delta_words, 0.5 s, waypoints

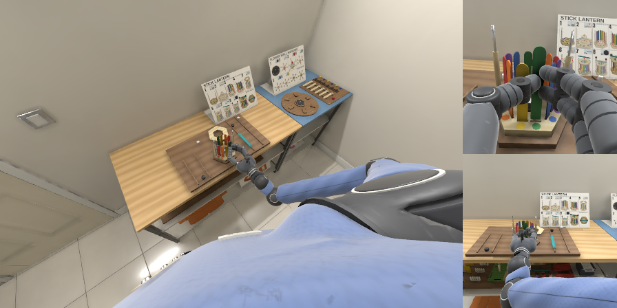R 2 767 567, -57 2 82, 82 0 57, 0, tips 0 -10 176, 15 9 178, -15 9 178. Base. Head -20 55. Camera 896, 0 82 57, 100 0 0

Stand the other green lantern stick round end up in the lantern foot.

R down 12t500508497i500494498m500494498 E501500
